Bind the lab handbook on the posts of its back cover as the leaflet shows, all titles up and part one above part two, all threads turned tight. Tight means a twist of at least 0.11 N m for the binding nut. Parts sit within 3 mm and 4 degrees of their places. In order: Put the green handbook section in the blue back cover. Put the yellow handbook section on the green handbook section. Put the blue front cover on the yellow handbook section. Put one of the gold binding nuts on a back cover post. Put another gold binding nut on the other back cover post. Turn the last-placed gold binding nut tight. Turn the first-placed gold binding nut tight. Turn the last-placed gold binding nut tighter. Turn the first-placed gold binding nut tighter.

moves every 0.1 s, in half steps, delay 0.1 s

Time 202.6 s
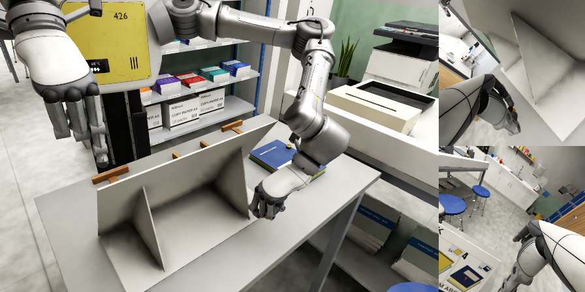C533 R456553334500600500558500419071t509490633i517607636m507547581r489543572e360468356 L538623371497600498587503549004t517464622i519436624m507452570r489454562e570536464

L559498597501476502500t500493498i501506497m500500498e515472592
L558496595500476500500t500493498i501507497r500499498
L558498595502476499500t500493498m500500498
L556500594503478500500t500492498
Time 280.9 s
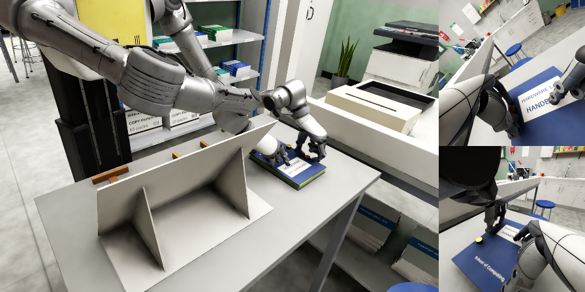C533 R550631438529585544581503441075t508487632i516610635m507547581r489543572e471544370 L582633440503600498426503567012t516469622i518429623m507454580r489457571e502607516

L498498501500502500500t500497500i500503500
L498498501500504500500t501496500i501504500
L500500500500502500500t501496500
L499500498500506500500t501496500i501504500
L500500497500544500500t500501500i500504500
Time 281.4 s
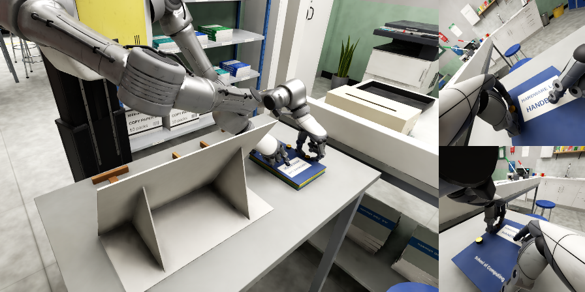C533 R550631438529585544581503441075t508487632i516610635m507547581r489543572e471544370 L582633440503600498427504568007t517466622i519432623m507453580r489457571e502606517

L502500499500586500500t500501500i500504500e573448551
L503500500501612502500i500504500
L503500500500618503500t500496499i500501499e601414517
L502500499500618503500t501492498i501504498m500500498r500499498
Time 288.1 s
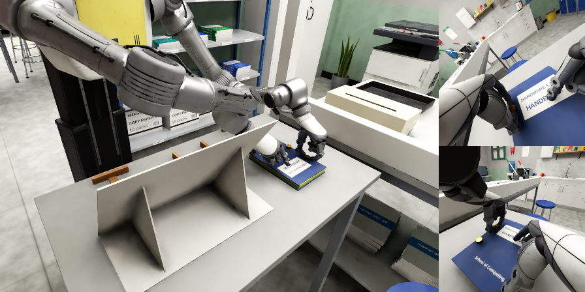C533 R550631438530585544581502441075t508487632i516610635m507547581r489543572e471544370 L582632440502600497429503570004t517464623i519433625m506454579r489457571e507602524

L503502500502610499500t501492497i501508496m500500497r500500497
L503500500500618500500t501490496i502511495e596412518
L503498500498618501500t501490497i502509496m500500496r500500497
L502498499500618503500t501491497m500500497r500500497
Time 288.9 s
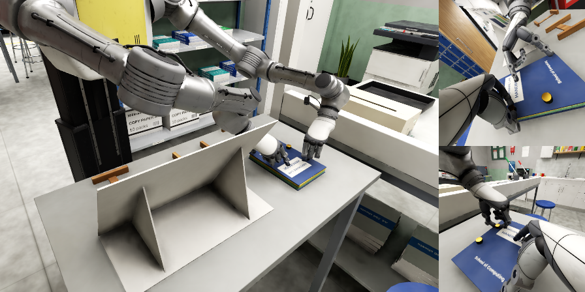C533 R550630438530585544581502441075t508487632i516610635m507547581r489543572e471544370 L582633440499600498562502578002t518463622i519434623m506453573r489457565e536574515

L497498497501592502500t500497499i500503499m501500500r500501500
L497496497503558500500t500501500i500500501m500500502r500501502
R494524502i497488502 L496496498503526500500i500499500
L496498498t500501500
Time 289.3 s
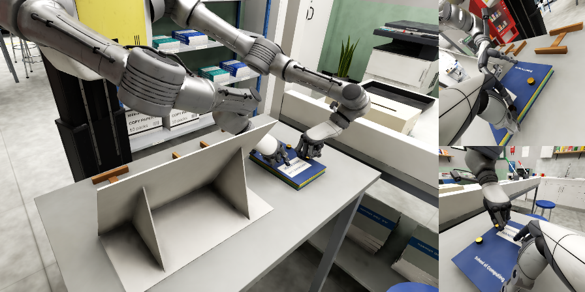C533 R550630438530585544581502441075t508487632i516610635m507547581r489543572e471544370 L582632439497600498597503523004t517464622i519433624m507453573r489457565e540561488

L497500500503470500500i500499499
L497500500502428499500t500502499i500498499
L500500506500402500500t500503500i500497500
L500498506497396500500t500503499i500498500
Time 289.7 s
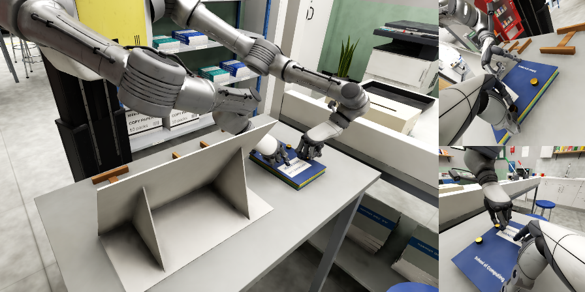C533 R550631438530585544581502441075t508487632i517610635m507547581r489543572e471544370 L582633439498600499586502551007t517466622i519431623m507453574r489457566e539569505

L500498503497396500500t500502500
R494522500 L498500501497396500500t500502500m500500503r500500503
L498500501496396501500i499499501m500500505r500500504
L497500503496396498500t500501501m500500505r500500504
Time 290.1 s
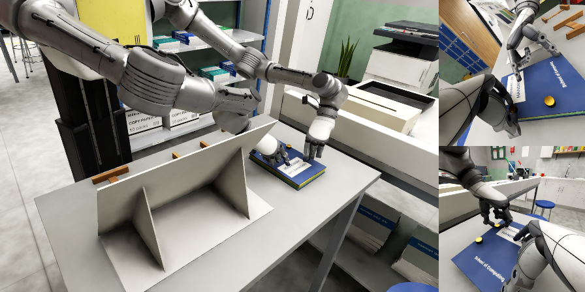C533 R550631438530585544581502441075t508487632i517610635m507547581r489543572e471544370 L582633440499600499538501592010t517468621i519430623m507453574r489457566e532579522

L496500501496398498500i499499500r500500503e426570540
L496498498496398498500m500499502
L496500498499396498500
L496500498500398497500
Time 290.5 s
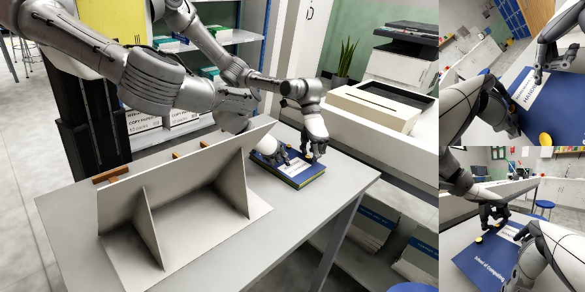C533 R550631438530585544581502441075t508487632i517610635m507547581r489543572e471544370 L582632440501600497458503591012t516469622i518429624m507453579r489457571e514596530

L497500497500430497500
L499500498500468497500
hold
hold
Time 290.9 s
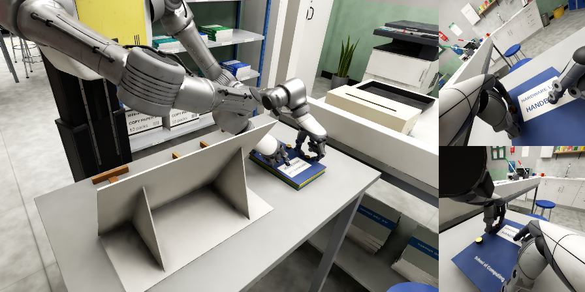C533 R550631438530585544581502441075t508487632i517610635m507547581r489543572e471544370 L582632440502600497426503567012t516469622i518428624m507453580r489457571e507602524

hold
hold
hold
L503502497
hold
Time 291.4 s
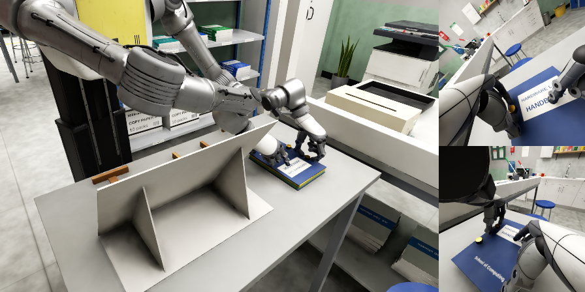C533 R550631438530585544581502441075t508487632i517610635m507547581r489543572e471544370 L582632440503600498426503567012t516469622i518428624m507453580r489457571e507602524

hold
hold
hold
hold
hold
hold
Ri496487502
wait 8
L499498498500502500500t500498500i500502500
L497500497t501495500i501505500
Lt501495500
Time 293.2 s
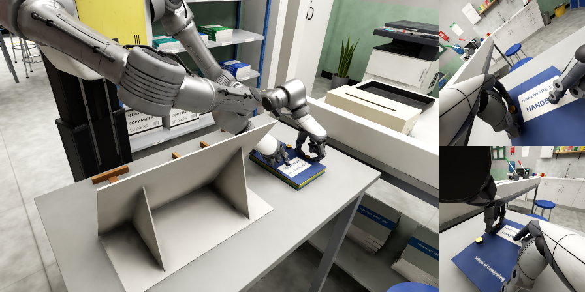C533 R550630438530585544581502441075t508487632i516610635m507547581r489543572e471544370 L582633440503600498426504567011t517468622i518429624m507453580r489457571e507602524

L499500498500506500500t501495500i501505500
L500500497500544500500t500500499i500505500e533474527
L500500497500588500500t500501500i500505500
L503500500500612500500i500502500e592416540
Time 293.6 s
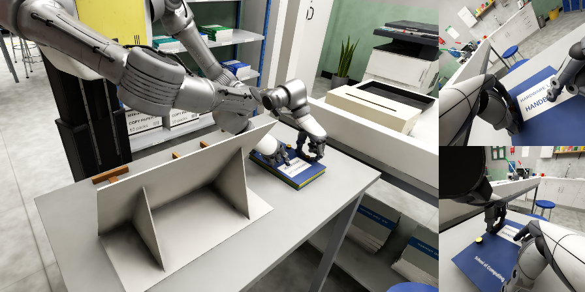C533 R550630438530585544581502441075t508487632i516610635m507547581r489543572e471544370 L582633440503600498435503576006t517465622i519434624m507453580r489457571e510600526

L504500502501618502500t500494499i500502499
L502502499500618503500t501490497i501505497m500500497r500499497e588416464
L502500499500618503500t501488496i501508496r500500497
L497500497498618504500t501490497m500500496r500500497
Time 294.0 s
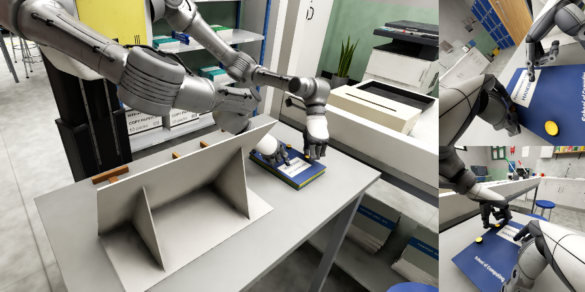C533 R550630438530585544581502441075t508487632i516610635m507547581r489543572e471544370 L582633440501600498509502600005t517465622i519435623m507453579r489457570e528583529

L497500497500618503500t501491498m500500497r500500497
L497500497501620502500t500491498m500500497r500500497
L497500497501614502500t500493499i501507498r500500498
L496498498503584503500t500498499i500503499m500500501r500500501
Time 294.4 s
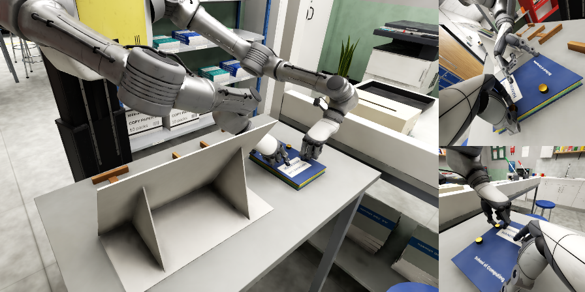C533 R550630438530585544581502441075t508487632i516610635m507547581r489543572e471544370 L582633439499600497580503559003t517463622i519435623m507453575r489457566e539569506

L496498501504550502500t500501500i500501500r500500502
R494524502 L497500503504522499500t500502500i500500499
L497500503503500500500
L497502503503458500500t500502500i500500499
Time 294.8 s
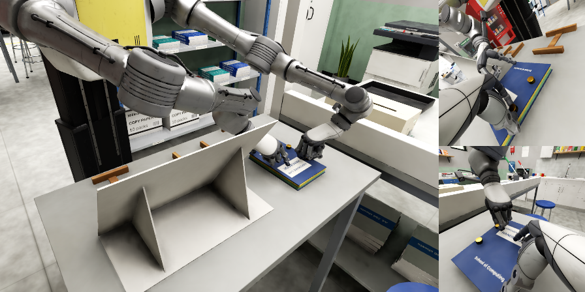C533 R550630438530585544581502441075t508487632i516610635m507547581r489543572e471544370 L582633439497600498598503522005t517465622i518433623m507453576r489457567e540560487

L500500503502416499500t500504500i500498500
L501500507500392500500
L500498506497384500500t500504500i500497500
L497498503497380500500t500502500m500500502r500500502
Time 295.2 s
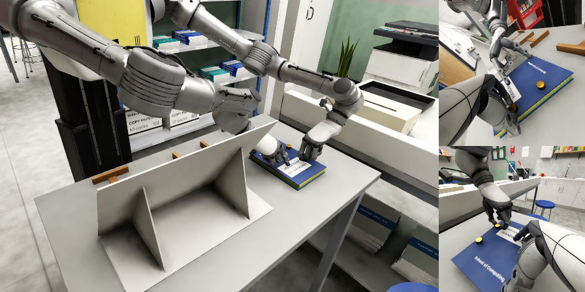C533 R550630438530585544581502441075t508487632i516610635m507547581r489543572e471544370 L582633439498600499569502572010t517468622i518432623m507453576r489457567e537574514

L497500503497380500500
L496500501496380498500i499499501m500500503r500500502
L497498500496382498500t500500501m500500503r500500503
L496498498495382497500t501496501i500503501e414584510
